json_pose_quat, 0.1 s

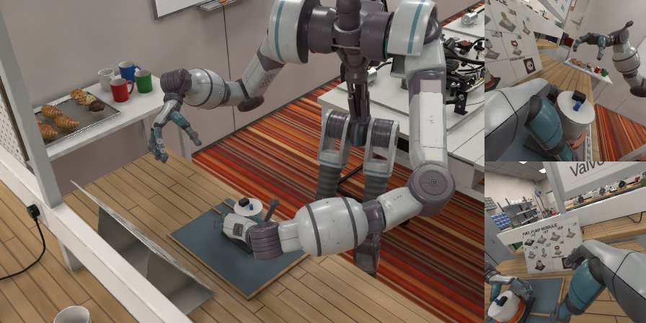R 453 -425 206, 34 68 -64, 89 -45 0, 103, tips 21 -4 153, 30 120 154, 6 119 154. L 553 -142 65, -78 -11 -61, -16 99 2, 119, tips 21 20 148, 30 -137 149, 6 -136 151. Camera 1674 485 1175, -72 -40 -57, -45 89 -7
{"right": {"position": [0.453, -0.425, 0.206], "rotation": [0.221, -0.773, -0.475, -0.359], "gripper": 0.103, "thumb": [0.021, -0.004, 0.153], "index": [0.030, 0.120, 0.154], "middle": [0.006, 0.119, 0.154]}, "left": {"position": [0.553, -0.142, 0.065], "rotation": [0.438, 0.075, -0.895, 0.026], "gripper": 0.119, "thumb": [0.021, 0.020, 0.148], "index": [0.030, -0.137, 0.149], "middle": [0.006, -0.136, 0.151]}}

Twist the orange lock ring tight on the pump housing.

{"right": {"position": [0.452, -0.424, 0.206], "rotation": [0.221, -0.773, -0.475, -0.357], "thumb": [0.022, -0.004, 0.153], "middle": [0.006, 0.120, 0.154]}, "left": {"position": [0.551, -0.139, 0.065], "rotation": [0.425, 0.226, -0.870, 0.101], "index": [0.030, -0.136, 0.150], "middle": [0.006, -0.137, 0.151]}}
